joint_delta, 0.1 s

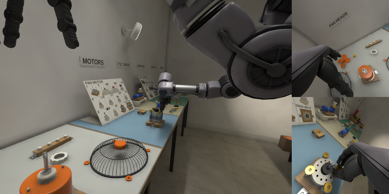R joints 9 23 78 -14 -87 89, 435 -553 106, 0 0 -100, -4 -100 0, 21, tips 15 28 125, 22 63 125, 5 65 125, -12 43 56, -28 40 51. L joints 40 -20 98 -20 -101 -3, 602 157 394, 0 0 -100, -100 0 0, 96, tips 15 12 123, 26 -105 124, 5 -106 125, -16 -106 122, -40 -102 103. Torso joints 605. Base. Camera 406 342 360, 15 -97 -20, -99 -16 5

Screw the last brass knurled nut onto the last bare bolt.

R400560597592655306501i500501500m500499500r500499505l501498505 L499499500499501500500 B500500500
